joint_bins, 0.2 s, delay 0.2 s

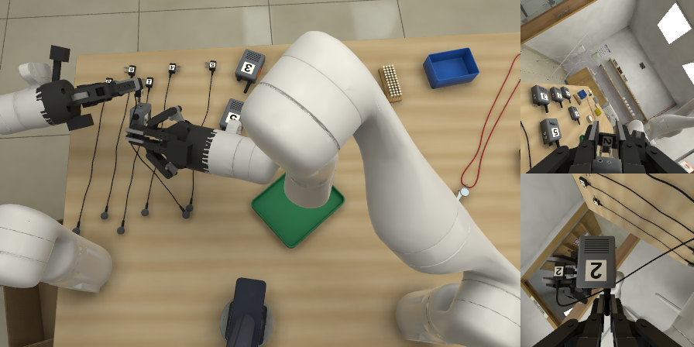R joints 68 48 16 133 -155 84 28, 280 226 198, 16 97 -19, -79 1 -61, 7. L joints -86 81 -51 129 -37 46 94, 366 269 207, 34 -93 9, -50 -10 86, 23. Camera -7 -24 922, 32 4 -95, 14 -99 0

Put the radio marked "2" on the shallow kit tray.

128 128 128 128 128 128 128 0 128 128 128 128 128 128 128 40
